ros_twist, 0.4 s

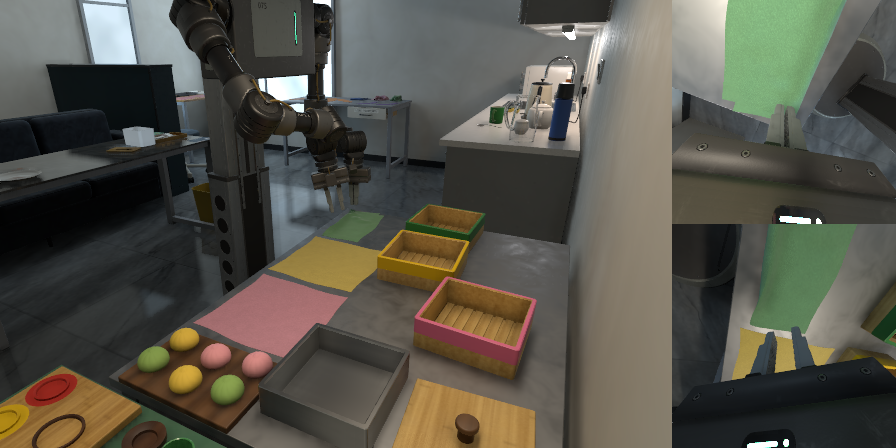R 391 -48 93, 22 6 -97, 71 68 20, 22. L 338 125 53, 5 -3 -100, -93 -35 -4, 3. Base. Camera 1158 -1051 548, -56 73 -38, 80 61 -1

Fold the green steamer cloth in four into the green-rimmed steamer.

right_twist: {linear: {x: 0.031, y: 0.037, z: -0.005}, angular: {x: -0.06, y: 0.09, z: 0.47}}
right_gripper: {position: 0.022}
left_twist: {linear: {x: 0.004, y: -0.022, z: 0.006}, angular: {x: -0.13, y: -0.17, z: 0.62}}
left_gripper: {position: 0.006}
cmd_vel: {linear: {x: 0.000, y: 0.000}, angular: {z: 0.000}}
